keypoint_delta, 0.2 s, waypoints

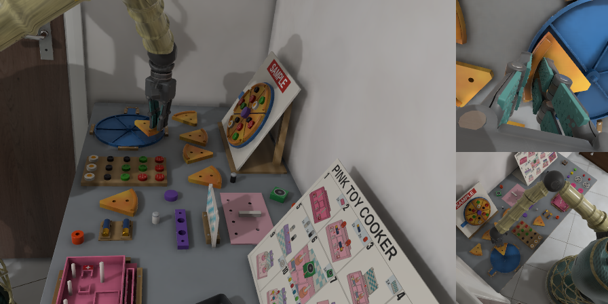R -151 624 1223, -2 100 0, -93 -1 36, 13. Camera 683, 6 50 86, 99 -11 0

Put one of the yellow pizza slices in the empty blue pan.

R489513497510499497519503493
